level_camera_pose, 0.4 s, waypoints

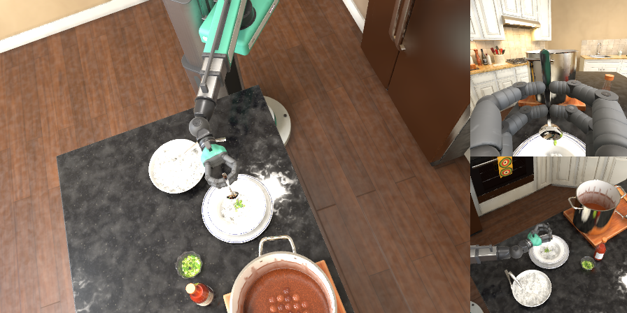R -220 1259 498, 42 -1 -91, -91 0 -43, 4, tips 18 -11 130, 18 8 130, -18 8 131, -18 -9 131. Camera 1526, -14 90 42, 99 15 0
R445815375542499409409500457004t500500500i500500500m500500500r500500500

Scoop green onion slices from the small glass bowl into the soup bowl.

R443831363529525408404501470000t500502499i500496498m500496498r500505498
